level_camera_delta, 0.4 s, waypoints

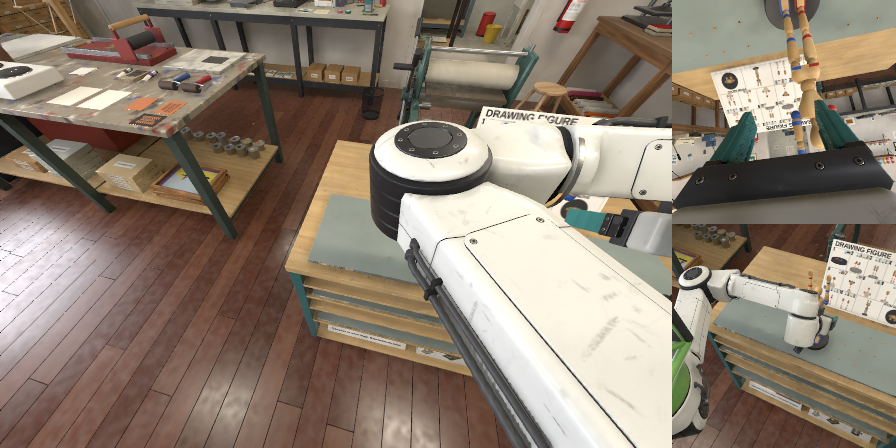R 441 297 236, 18 64 74, -97 0 23, 76. Base. Camera 1421, 0 79 62, 100 0 0

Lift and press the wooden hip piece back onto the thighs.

R546436451500500500500 B500500500
